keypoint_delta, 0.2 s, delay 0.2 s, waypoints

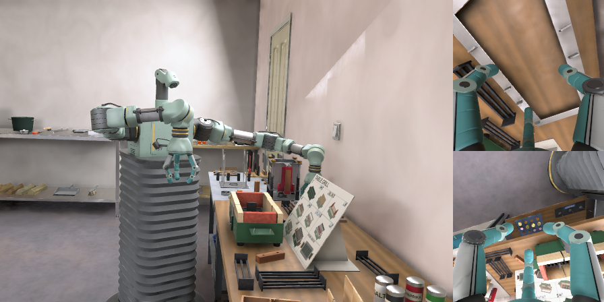R -160 276 1382, 0 100 0, 69 0 73, 58, tips 0 -37 147, 32 18 147, -32 19 147. L 442 465 1879, 0 100 0, 99 0 11, 110, tips 0 63 147, 55 -32 147, -55 -31 147. Base. Camera 517, 1 12 99, 100 -4 0

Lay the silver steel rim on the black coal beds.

R500500501503500502497500495t500501499i500500500m500500500 L500535499509500503491500501t500506500i507496500m493496500 B500500500
